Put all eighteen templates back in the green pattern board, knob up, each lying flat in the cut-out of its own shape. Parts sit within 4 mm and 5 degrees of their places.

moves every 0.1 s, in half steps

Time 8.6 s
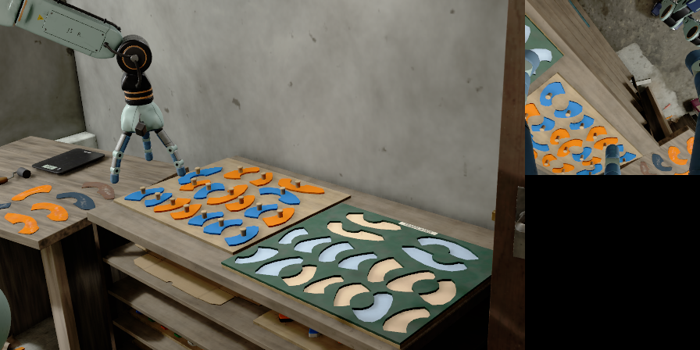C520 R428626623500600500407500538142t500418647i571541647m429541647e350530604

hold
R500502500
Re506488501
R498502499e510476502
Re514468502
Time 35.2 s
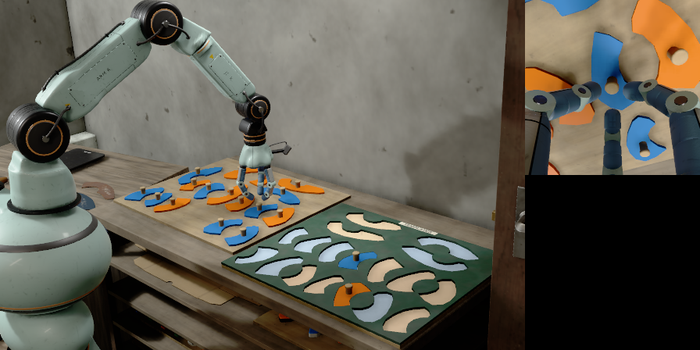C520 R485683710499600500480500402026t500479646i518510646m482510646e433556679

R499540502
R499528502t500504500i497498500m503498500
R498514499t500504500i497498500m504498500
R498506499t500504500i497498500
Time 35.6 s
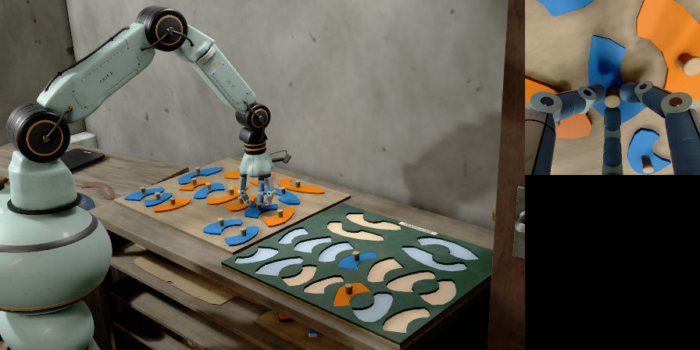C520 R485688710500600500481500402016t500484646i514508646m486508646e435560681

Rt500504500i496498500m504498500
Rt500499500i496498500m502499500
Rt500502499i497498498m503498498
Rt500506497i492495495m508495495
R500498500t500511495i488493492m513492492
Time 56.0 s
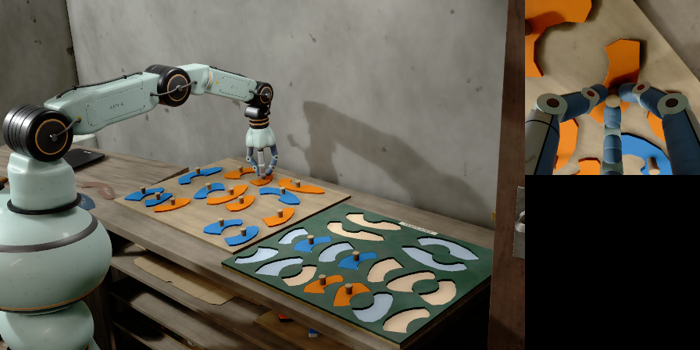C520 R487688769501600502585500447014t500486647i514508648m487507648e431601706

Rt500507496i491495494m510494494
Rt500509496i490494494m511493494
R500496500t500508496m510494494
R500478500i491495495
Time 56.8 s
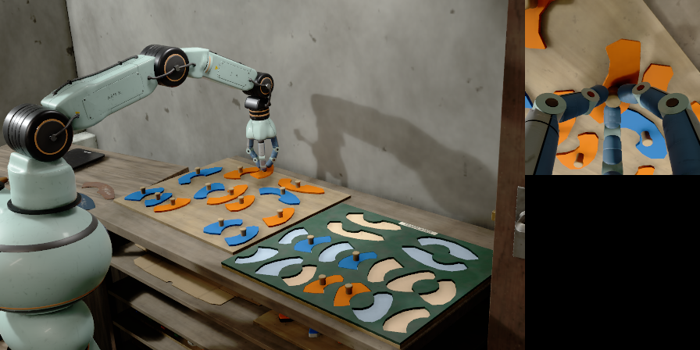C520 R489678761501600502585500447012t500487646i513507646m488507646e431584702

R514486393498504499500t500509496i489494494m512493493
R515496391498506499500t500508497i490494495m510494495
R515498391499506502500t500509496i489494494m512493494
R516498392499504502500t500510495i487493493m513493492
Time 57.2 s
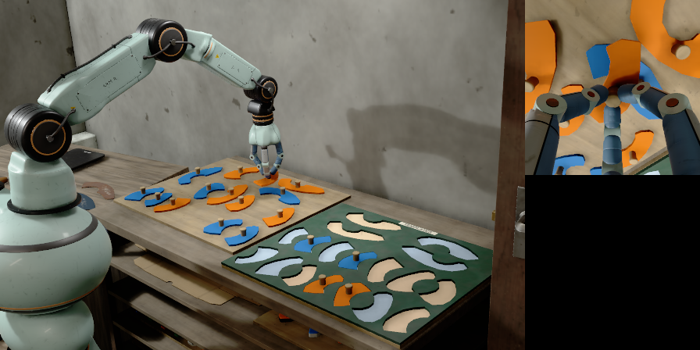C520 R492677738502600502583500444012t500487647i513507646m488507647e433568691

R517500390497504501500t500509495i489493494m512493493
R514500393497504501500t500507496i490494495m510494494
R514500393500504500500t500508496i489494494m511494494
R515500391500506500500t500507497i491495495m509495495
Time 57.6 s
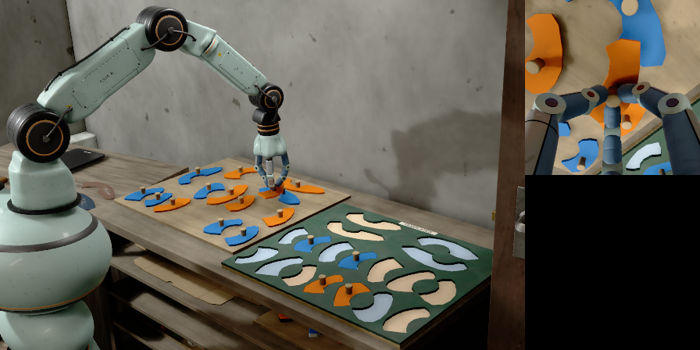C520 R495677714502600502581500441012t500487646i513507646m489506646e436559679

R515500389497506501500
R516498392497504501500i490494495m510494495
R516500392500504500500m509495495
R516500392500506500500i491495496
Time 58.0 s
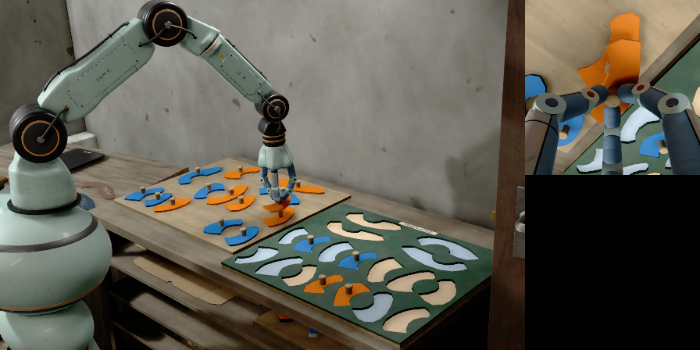C520 R499676690501600502579500438012t500486646i513507646m488506647e438555667

R514500388497506501500i491495495
R514500393497504501500t500508496i490495495m510494494
R516500393498504499500t500509496i489494494m512493494
R517500390500506500500t500508496i490494494m510494494
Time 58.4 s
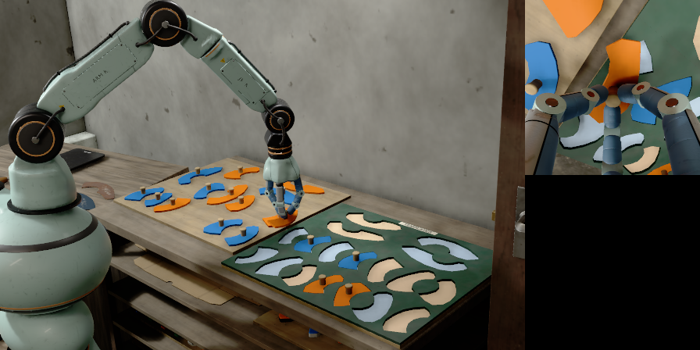C520 R502677666501600502576500435012t500487646i513507646m488506647e441553655

R515500389500506500500i491495495m509495495
R515500391498504499500
R514500393498504499500i490494495m510494494
R515500391497506501500
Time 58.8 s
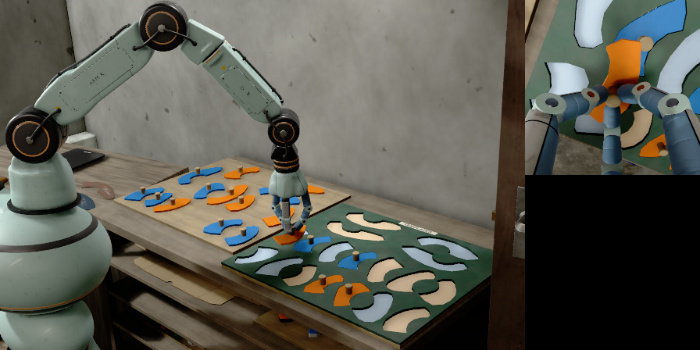C520 R506677642502600502574500432012t500487646i513507646m488506647e443553642

R516502392
R516508393500504500500
R514514403500504500500
R509526430
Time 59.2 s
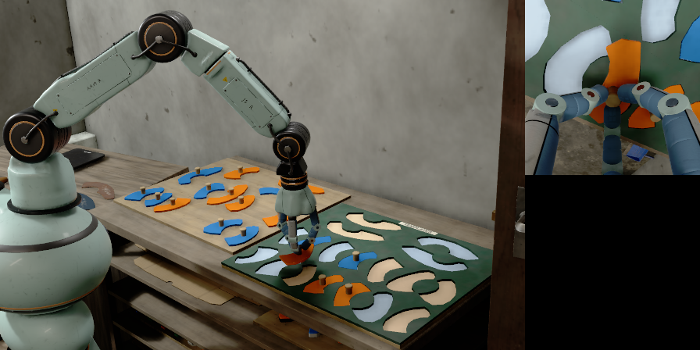C520 R509678619501600502571501430012t500487646i513507646m488506646e445557630

R505532463
R503524488
R501508498
hold
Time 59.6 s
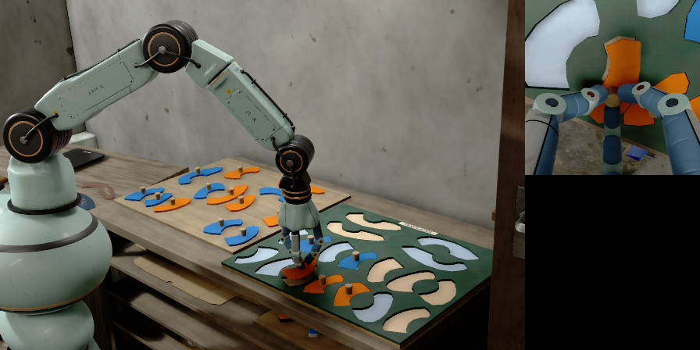C520 R510683614501600502571501430012t500487646i513507646m488506646e447561627

hold
R498508499
R497516501499498502500
R499518502499496502500
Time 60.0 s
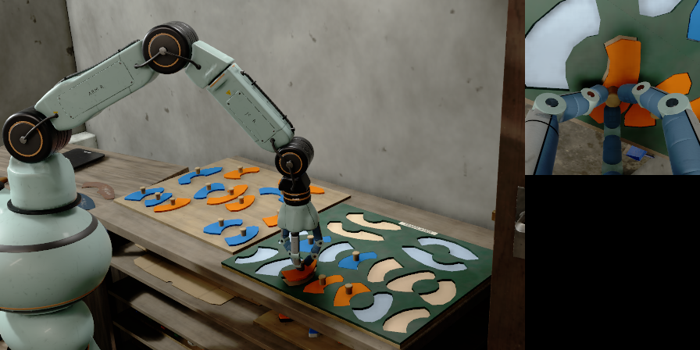C520 R509685614500600501572501430012t500487646i513507646m488506646e448562627

R500518500
R501516498
R500512500
hold
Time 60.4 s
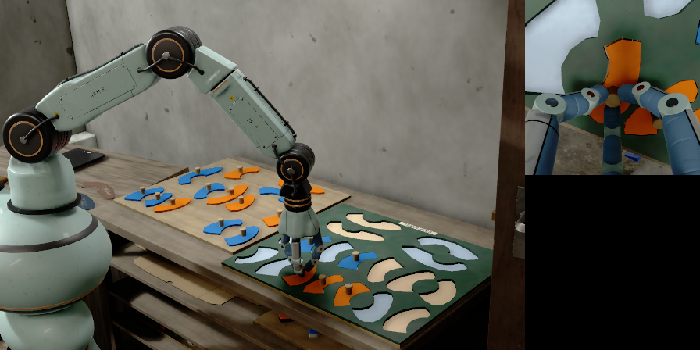C520 R510688614500600501573501431012t500487646i513507646m488506646e449564627

hold
Rt500506497i493495496m508496496
Rt500502499i497498499m503499499
Rt500499500i501501500m499500500
Rt500497500i503502500m497501500
Rt500497500m497501500
hold
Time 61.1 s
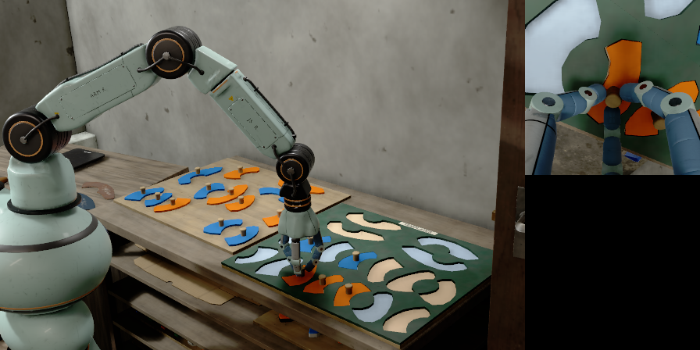C520 R509688614500600501573501431017t500484646i515509646m486508647e449564627

Rm498501500
Rt500499500
R500496500t500496500i503501500m497502500
R500478500m497502500
R496458505i502501500
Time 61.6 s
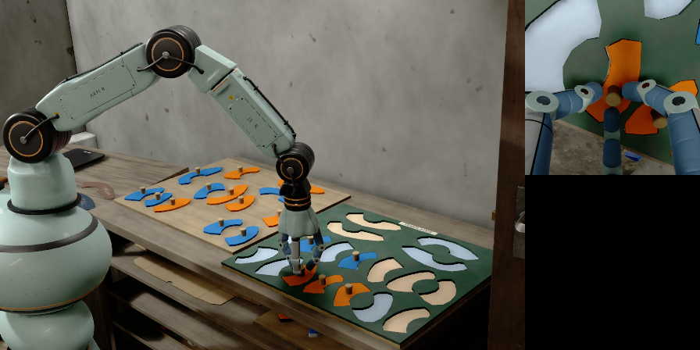C520 R509686614500600501573501431024t500480646i518510646m482509647e448563627

R477450529500502500500
R453458558
R439472576500504500500
R432488586502506501500
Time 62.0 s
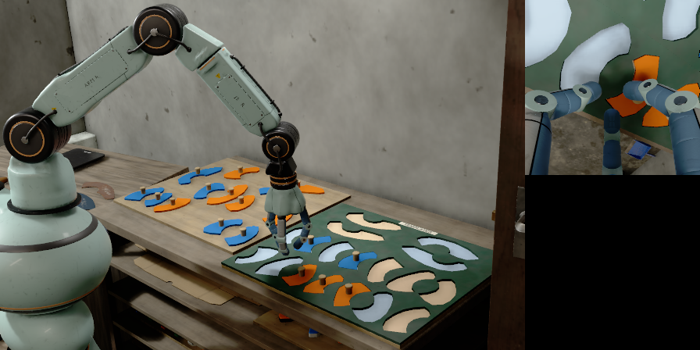C520 R501677625501600501571500430026t500479646i518510646m481510647e442551634

R431498588501508503500
R434500587499508502500
R432500586500508500500
R430500587502508501500
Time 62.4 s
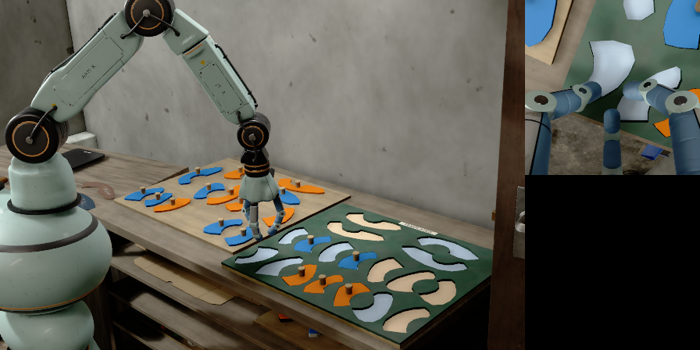C520 R486677644501600501567500426026t500479646i518510646m481510647e435544645

R430500587501508503500
R432500586501508503500
R431498588502508501500
R432498586502508501500
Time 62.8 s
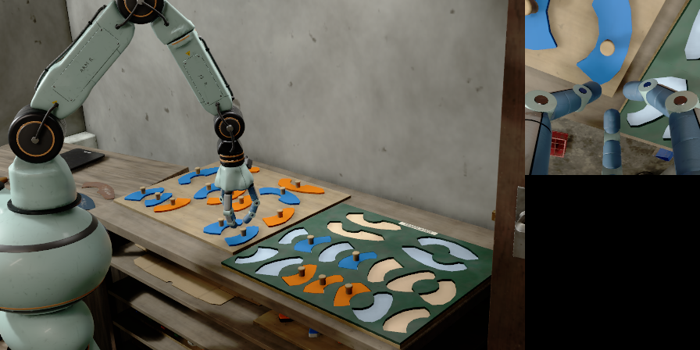C520 R470677663500600501562500422026t500479646i518510646m481510647e428539655

R432500586500508500500
R432500586499508502500
R431500588501508503500
R429500589502508501500
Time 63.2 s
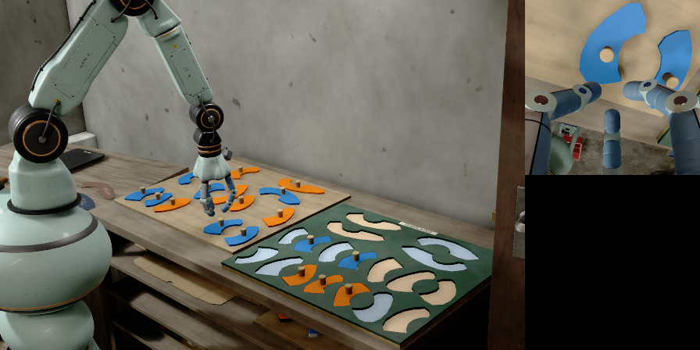C520 R455677682500600500557500418026t500479646i518510646m481510647e421536667

R432500586502508501500
R432500586502508501500
R432500586502508501500
R431500588501508503500
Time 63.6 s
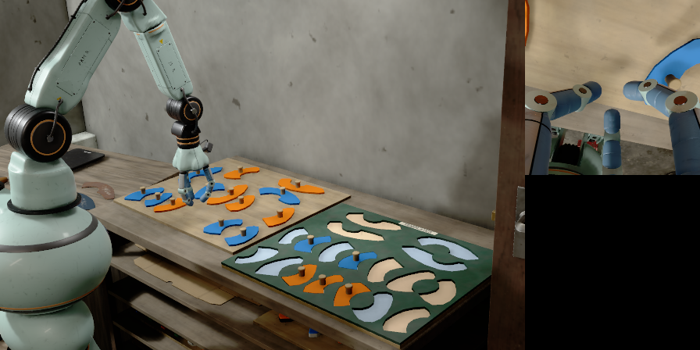C520 R440677701501600500552500415026t500479646i518510646m481510647e412535677

R432500586501508503500
R431500588502508501500
R432500586502508501500
R430500587501508503500
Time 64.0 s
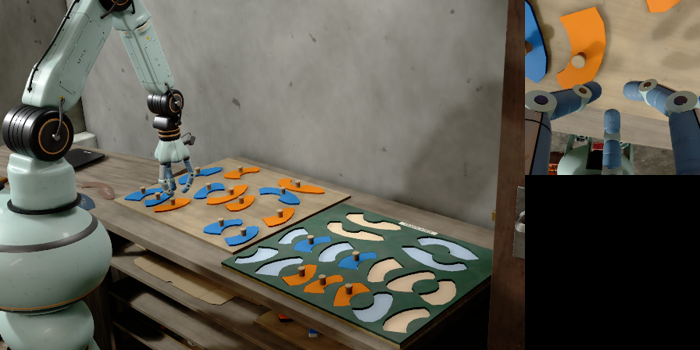C520 R425677720500600500547500412026t500479646i518510646m481510647e404536687

R430502585499508502500
R437506580500506500500
R451510564502504501500
R465514546502504501500
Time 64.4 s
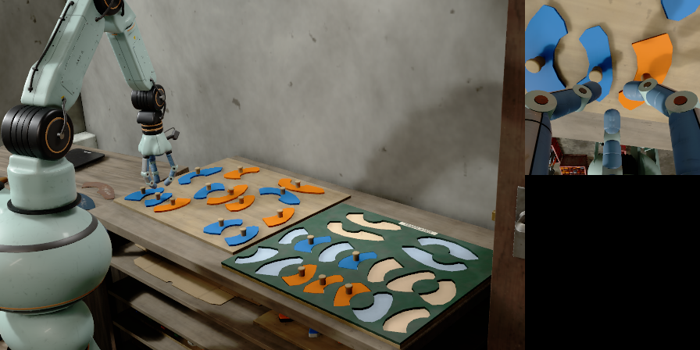C520 R412678736500600499543499410026t500479646i518510646m481510647e396540697

R484510521
hold
hold
hold
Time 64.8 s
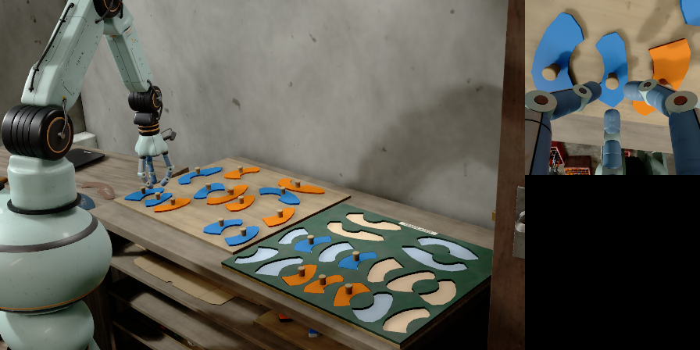C520 R409679739500600500541500409026t500479646i518510646m481510647e395541699

R502524501500498500500
R502544501t500505500i496498500m505498500
R501542503502498501500
R502528501t500505500i496498500m505497500
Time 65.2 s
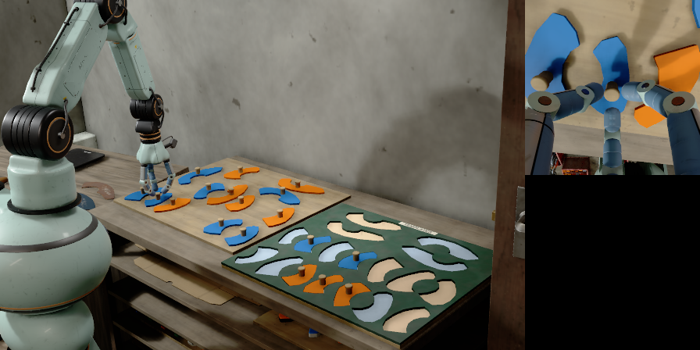C520 R410686739500600500543500410020t500483647i516509647m484509647e397546703

R500514500t500505500i496498500m505497500
Rt500505500i496498500m505497500
Rt500499500i496498500m501499499
Rt500502498i496498498m505497497
Rt500507496i492495495m510494494
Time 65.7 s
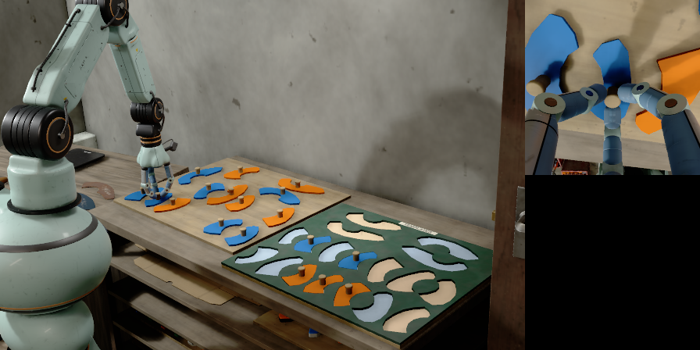C520 R410688739500600501543501410013t500485646i513507647m487507647e397547703

Rt500509496i491495494m511494494
R500498500
R501480498
R504462495500498500500m510494495
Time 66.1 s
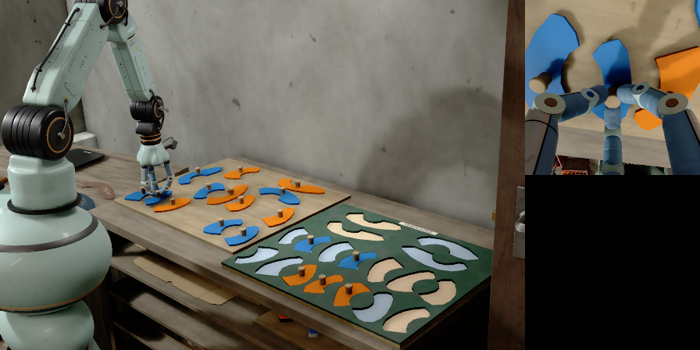C520 R410685739500600501543501410012t500487646i512507646m488507647e397546702

R525452483500490500500
R548452464498478499500
R568466449498458499500
R577484442500438500500i491495495m511493494
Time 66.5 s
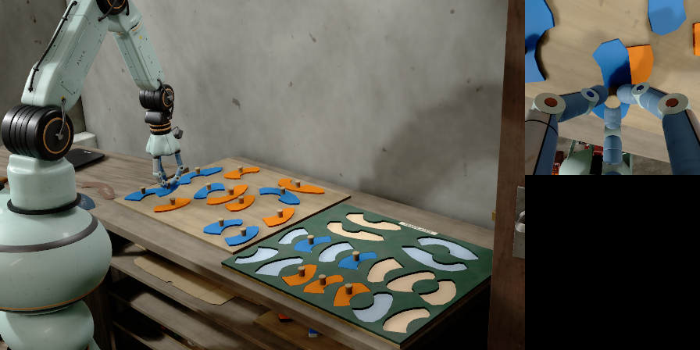C520 R421677731500600501563501423012t500487646i512507646m488507647e400539694

R583496440499426502500t500509496i489494494m512492493
R581500439498420499500i488494493m513491492
R583500438499414497500t500510495i487493493m514491492
R582500437498414499500
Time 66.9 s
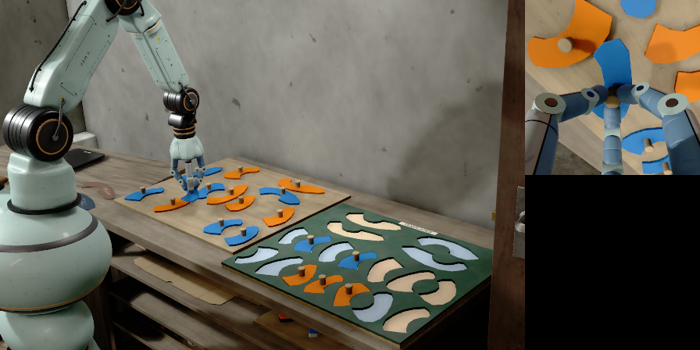C520 R439676718499600500596501473011t500487646i512507646m488507647e409539686

R581500439498416499500i488493493
R582500442499416497500
R581500439498414499500
R582500437498414499500
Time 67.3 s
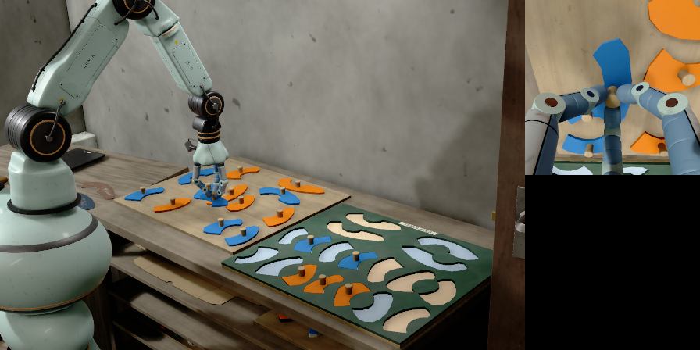C520 R457677704499600500594501535011t500487646i512507646m488507647e418540678

R583500438500414500500
R583500440500416500500
R581500439499416497500
R580500441499416497500
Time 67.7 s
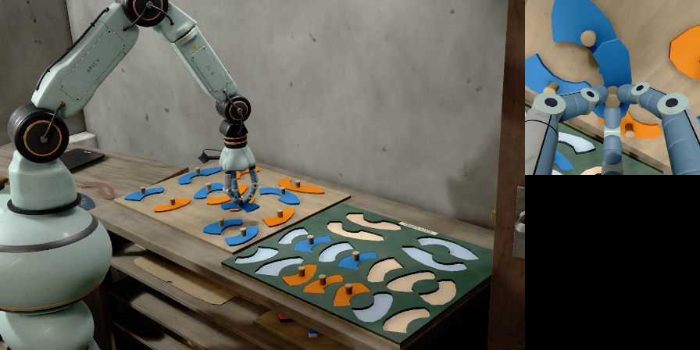C520 R475676691499600500554500584011t500487646i512507646m488507647e427543670

R580500441498416499500
R581500439498416499500
R581502439498416499500
R581502439498418499500
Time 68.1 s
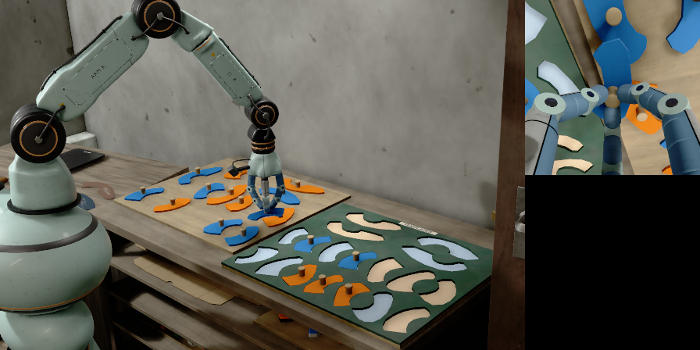C520 R493677678499600499494500600011t500487646i512507646m488507647e436549663

R577508444500428500500
R570516450500440500500
R548528464499462497500
R523532482499482497500
